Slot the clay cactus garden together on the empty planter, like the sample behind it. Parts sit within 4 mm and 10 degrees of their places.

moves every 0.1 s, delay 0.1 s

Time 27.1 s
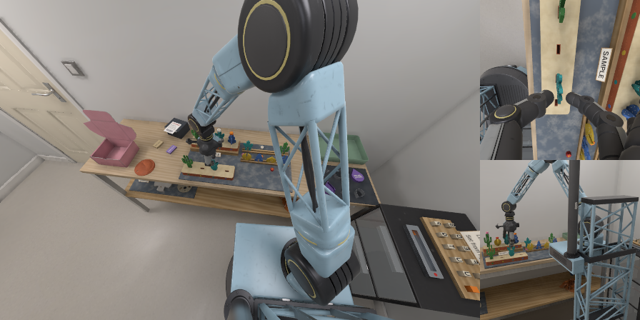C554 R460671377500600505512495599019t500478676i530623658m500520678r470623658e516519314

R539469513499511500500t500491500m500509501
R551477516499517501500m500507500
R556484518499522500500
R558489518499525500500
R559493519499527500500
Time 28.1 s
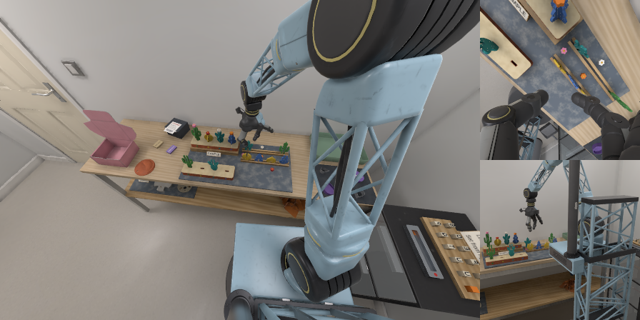C554 R513654395501600501580498559037t500469676i530624657m500529678r470624657e536511307

R559505518500529500500
R559506518500528500500
R559509519500526500500
R557513518500522500500
R552515516501518500500
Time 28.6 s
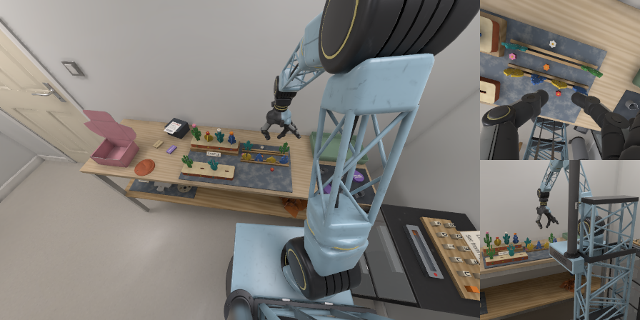C554 R545657405501600500600500508038t500469676i530624657m500529678r470624657e541515316

R543518513501512500500
R529519509500506500500
R514518505
R504513502
R501506500501500499500
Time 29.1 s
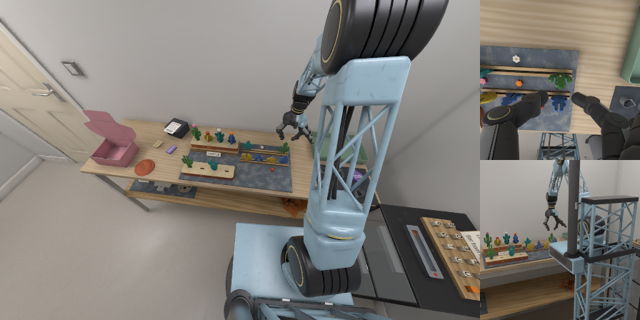C554 R565666412499600499599500489038t500469676i530624657m500530678r470624657e547521327

hold
hold
R499506499
R499513500
R500520500
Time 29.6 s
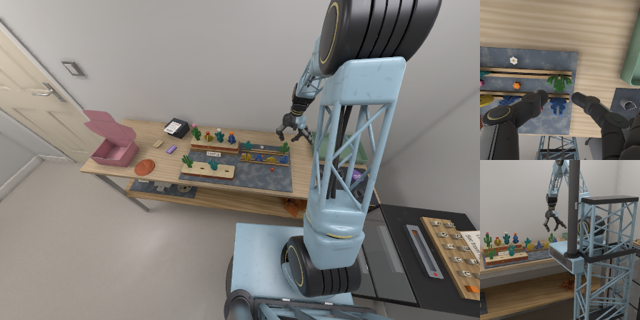C554 R565669412500600500599500488038t500469676i530624657m500530678r470624657e546522328

R500522500t500503500m500498500
R500519500t500506500m500494500
R500512500m500491500
Rt500506500m500495500
R500501500t500506500m500494500
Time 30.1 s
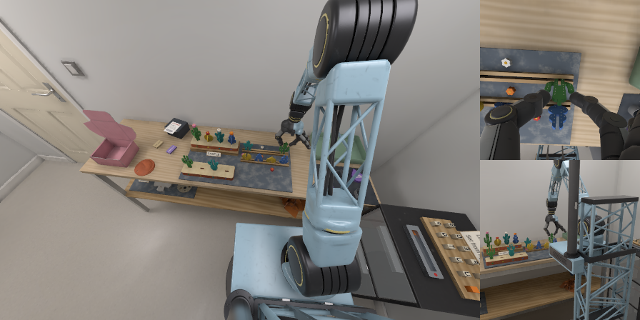C554 R565678412500600500599500489029t500473676i530624657m500525678r470624657e547526334

Rt500503499m500497499
Rt500506498i500496504m500490497r500496504
Rt500510496i500493506m500485494r500493506
Rt500512496i500493506m500482493r500493506
R500498500i500492506r500492506
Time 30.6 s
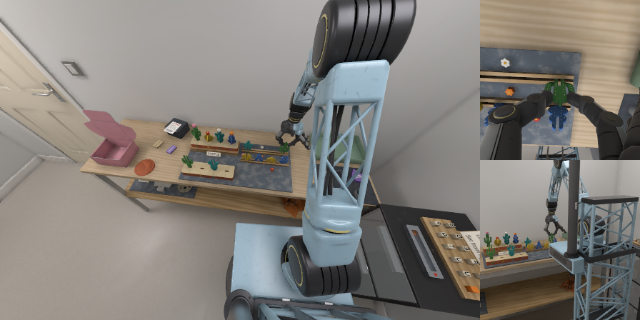C554 R565679412500600500599500489019t500477676i530622660m500520678r470622660e547526334

R500492500i500492506r500492506
R499484500i500492506r500492506
R495476498i500492505r500492505
R487470497500499500500i500492505r500492505
R472466494500494500500i500492505r500492505
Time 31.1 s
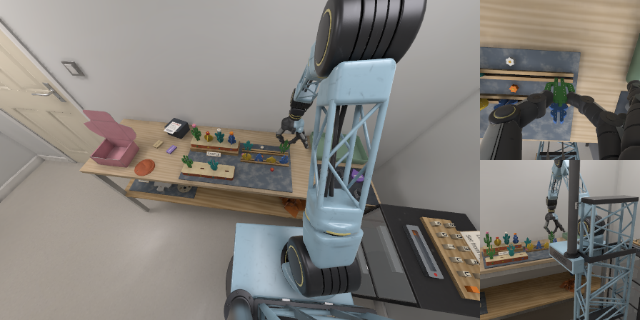C554 R564672412500600500599500489018t500478675i530610668m500520677r470610668e546523330

R458465491500489500500i500492505r500492505
R449468489499486500500
R444473489499483500500
R442478489500481500500
R441480488500480500500
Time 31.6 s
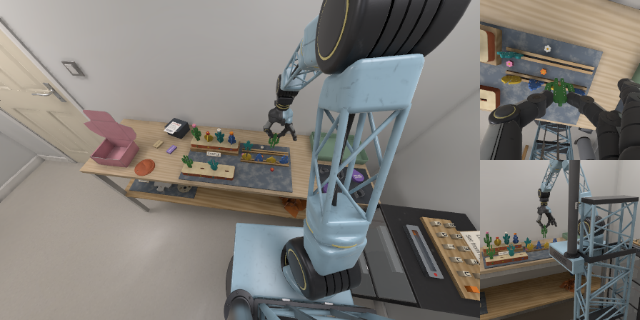C554 R541655407500600500600500509018t500478675i530600674m500520677r470600674e540515315

R440481488499478500500
R440484488499477500500
R439485488500476501500
R439486487500476501500
R440487487500476500500
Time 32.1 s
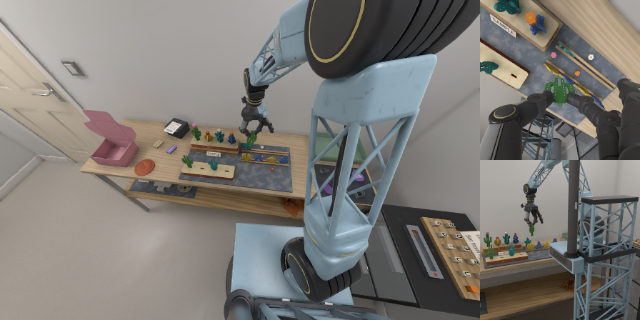C554 R509645400501600501587499549018t500478675i530600675m500520677r470600675e534512306

R439489488500475500500
R438489488499476501500
R439491487499477501500
R439492488500477501500
R438492487500478501500
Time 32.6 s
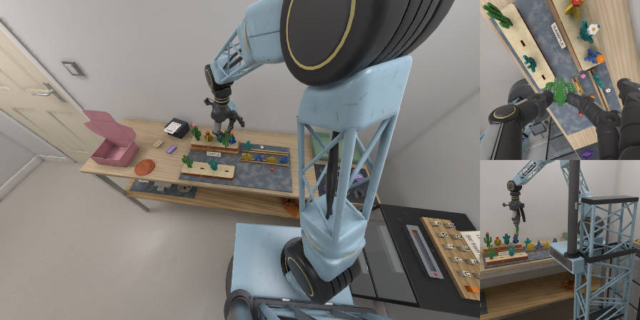C554 R476639392501600500556499583018t500478675i530600675m500520677r470600675e526512305

R438493487500480500500
R438495488500481500500
R438497487500483501500
R441499488500486501500e479513512
R448502489500491501500
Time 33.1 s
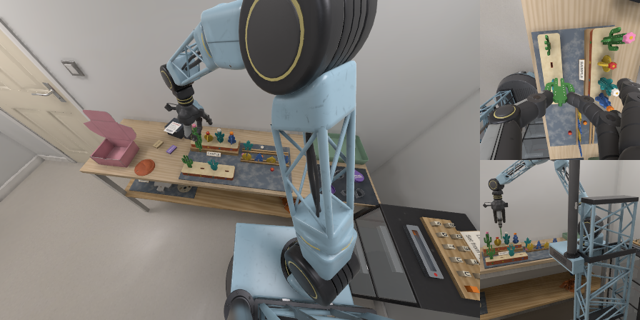C554 R442636385500600501521499598018t500478675i530600675m500520677r470600675e515517309

R457505492500495501500
R474509494
R489511497
R499508500
hold
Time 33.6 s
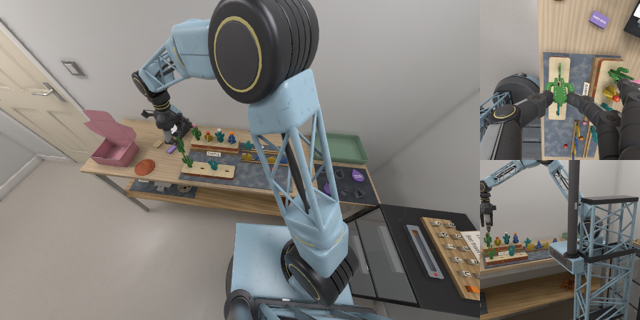C554 R423640380500600501512499599018t500478675i530600675m500520677r470600675e506523314

hold
hold
hold
R500502500501499500500
R500504500
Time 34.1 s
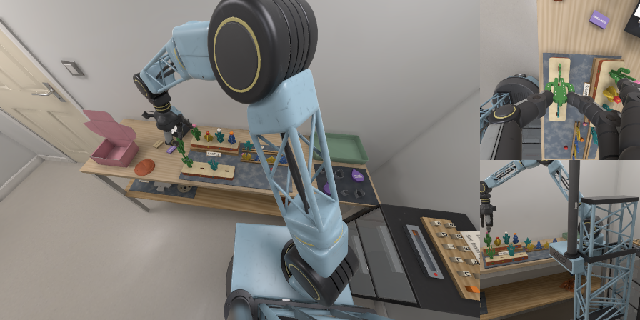C554 R423641380500600501512499599018t500478675i530600675m500520677r470600675e506523314

R500508500
R500512500
R500519500
R500524500
R500526500
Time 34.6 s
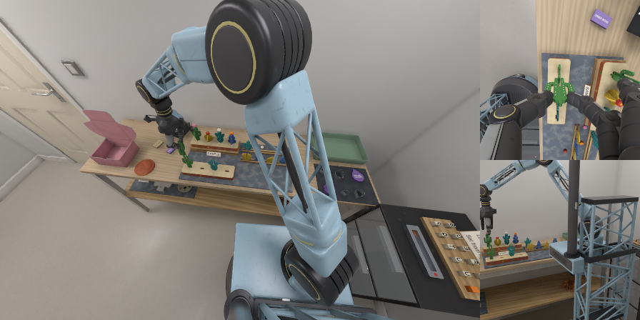C554 R423646381500600502511498599018t500478675i530600675m500520677r470600675e504525315

R500524500
R501518500
R501514500
R500518500
R500524500
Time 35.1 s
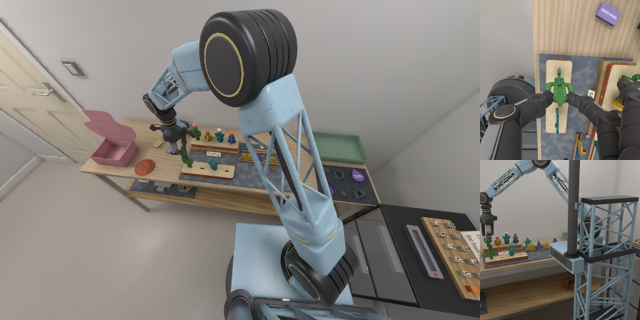C554 R423658381500600502511498599018t500478675i530600675m500520677r470600675e501528319

R500526500
R501523500
R501516500
R500509500
R500504499
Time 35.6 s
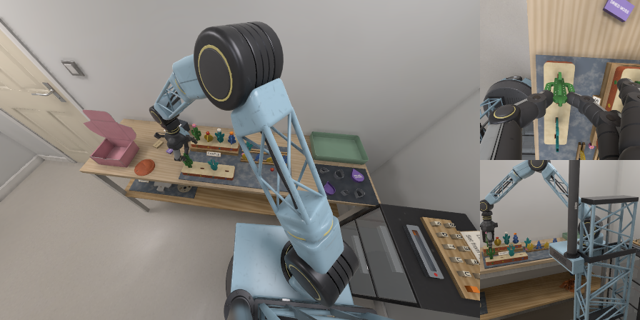C554 R423670381500600502511498599018t500478675i530600675m500520677r470600675e497533322

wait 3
Rt500505498m500491497
R500500500t500499500m500499500
Rm500501500
hold
Rt500499500m500501500
R501500500
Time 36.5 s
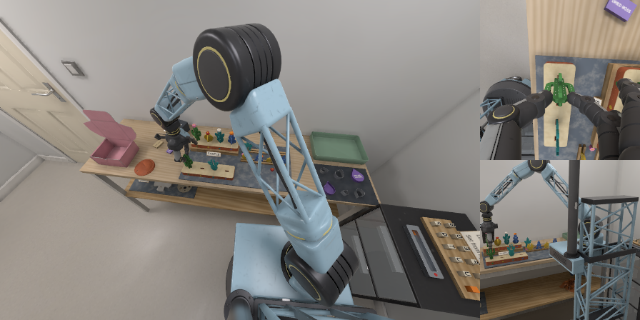C554 R423671380500600502511498599022t500476676i530600675m500522678r470600675e497533323

Rt500495500i500502499m500505500r500502499
Rt500492500i500513492m500507500r500513492
R500500500t500493500i500519488r500519488
Rt500496500i500518487r500518487
R500499500i500512491r500512491
R500492500i500508493r500508493
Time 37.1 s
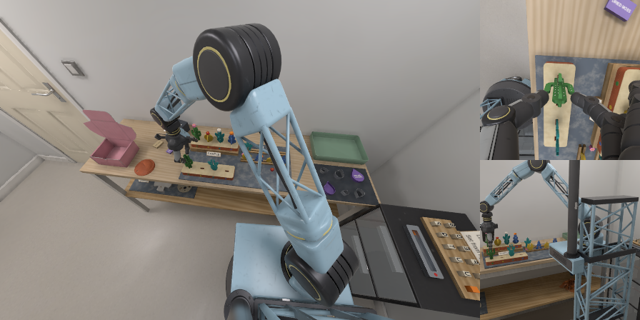C554 R423671381500600502511498599036t500469676i530616665m500528678r470616665e497533323

R501483500i500505495r500505495
R503474500
R508470500t500501500i500504497m500499500r500504497
R525474502t500505500m500495500
R545482503
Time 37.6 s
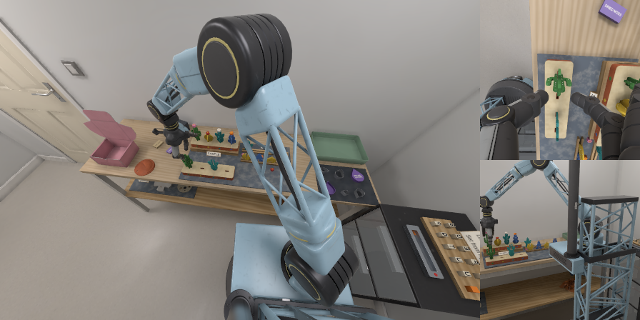C554 R424662381500600502511498599037t500469676i530620661m500529678r470620661e501529319

R558489504t500505500m500495500
R561493504t500505500m500495500
R561496504t500502499m500497499
R562497504t500505499i500496503m500492498r500496503
R562498504t500502500i500500499m500499500r500500499
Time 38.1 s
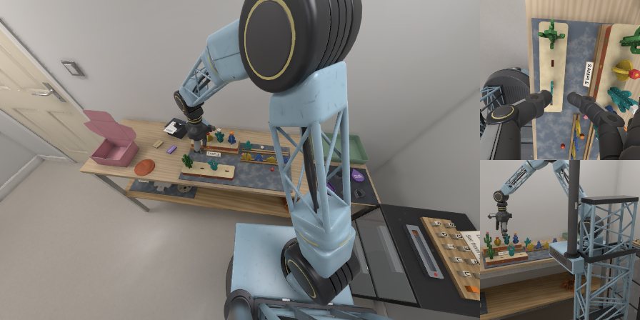C554 R453656383499600502511498599023t500475676i530625657m500522678r470625657e518518313

R562499504t500503499i500499500m500496499r500499500
R562500504t500499501i500503498m500502501r500503498
R562501504499500499500t500500501i500501499r500501499
R561502504i500501500r500501500
R561503505
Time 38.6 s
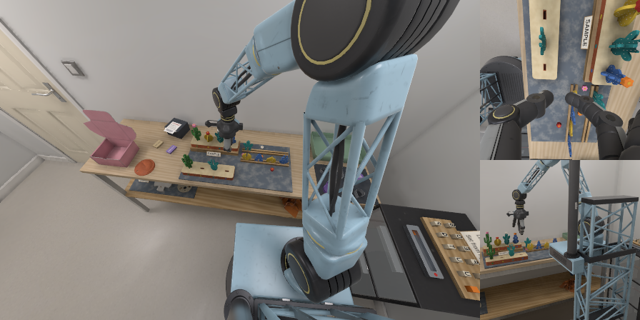C554 R487655386499600501511499599019t500477676i530625657m500519677r470625657e533512308

R562504504
R562505503
R561505504
R561507505499501499500
R561509504
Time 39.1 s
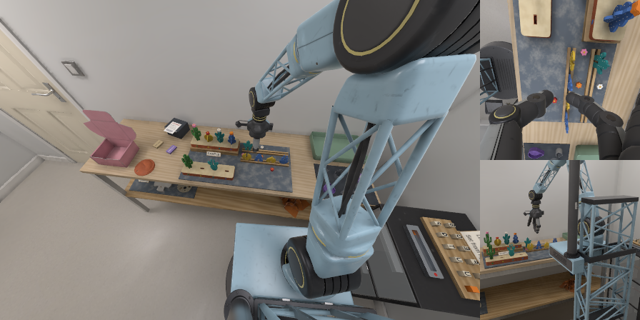C554 R520658389499600501511499599019t500477676i530624657m500520678r470624657e544510306

R561512504
R560514503
R556517504
R546521503
R535524503
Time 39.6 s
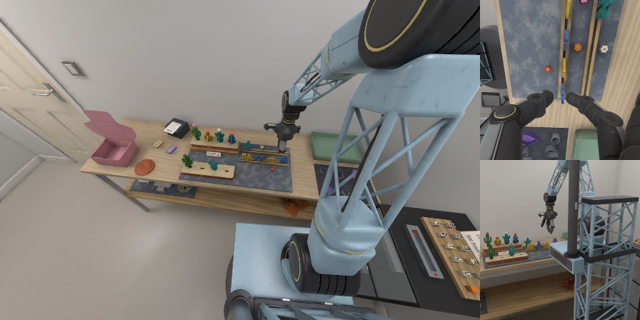C554 R552665391499600500512500599019t500477676i530624657m500520678r470624657e554512311

R520522501
R508517501
R501509500
hold
hold
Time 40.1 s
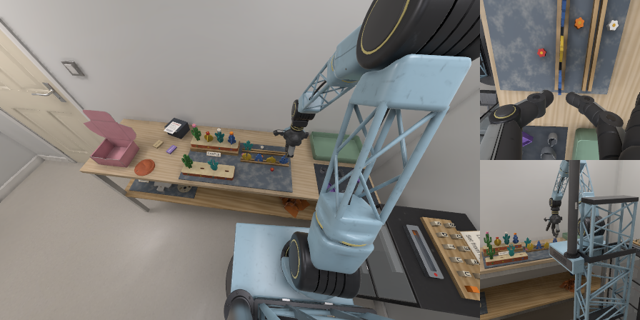C554 R563675392500600500512500599019t500477676i530624657m500520678r470624657e558516318

hold
hold
R500506500
R500513500
R500522500
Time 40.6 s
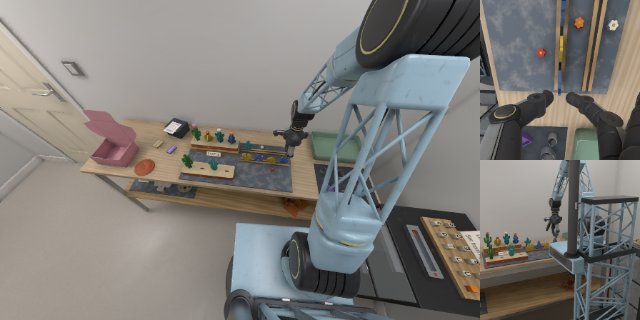C554 R563675392500600500512500599019t500477676i530624657m500520678r470624657e558516319

R500528500
R500529500
R500526499t500502500m500499501
R500518499t500506500m500496501
R500510500m500495500
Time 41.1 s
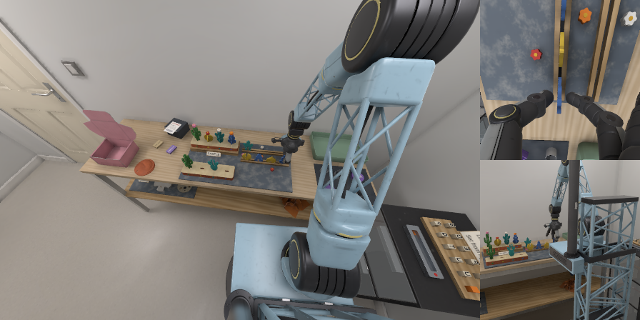C554 R562689392500600500512500599019t500478676i530624657m500520678r470624657e559523329

R500505500t500506500m500494500
Rt500506500m500494500
Rt500506500m500494500
Rt500506500m500494500
Rt500501499m500497499
